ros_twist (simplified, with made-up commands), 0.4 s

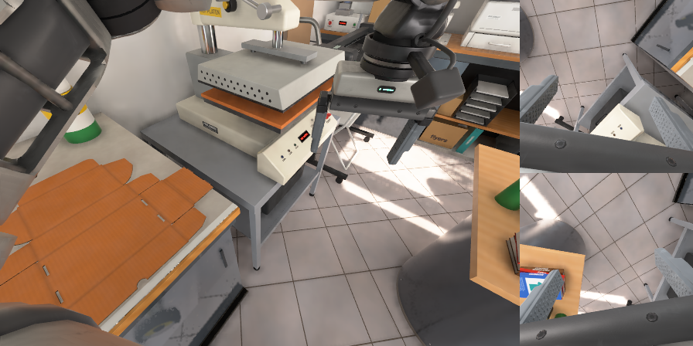R 310 -403 237, 0 0 -100, 0 100 0, 110. L 398 -64 257, 0 0 -100, 0 100 0, 110. Base. Head 14 46. Camera 118 20 459, 68 17 -72, 25 -97 0

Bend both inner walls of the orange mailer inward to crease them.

right_twist: {linear: {x: 0.002, y: 0.000, z: 0.000}, angular: {x: 0.00, y: 0.00, z: 0.00}}
right_gripper: {position: 0.110}
left_twist: {linear: {x: 0.000, y: 0.001, z: 0.000}, angular: {x: 0.00, y: 0.00, z: 0.00}}
left_gripper: {position: 0.110}
cmd_vel: {linear: {x: 0.000, y: 0.000}, angular: {z: 0.552}}
head: {pan: 0.00, tilt: 0.00}
